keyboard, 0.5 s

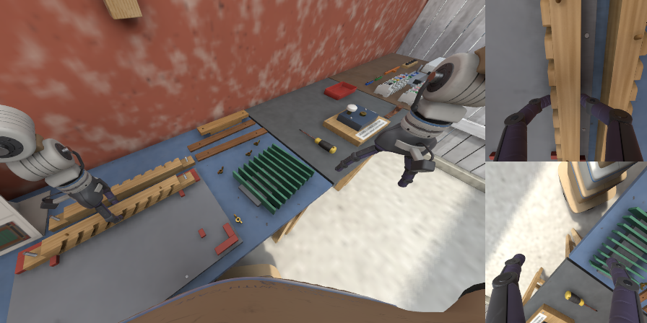R 331 339 245, 0 100 0, -94 0 33, 126, tips 0 -74 146, 0 74 147. L -388 477 211, 3 100 0, -57 2 82, 38, tips 0 27 145, 0 -28 146. Base. Camera 529, 0 76 65, 100 0 0

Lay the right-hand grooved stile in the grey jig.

L> a1 f4 w1 x15
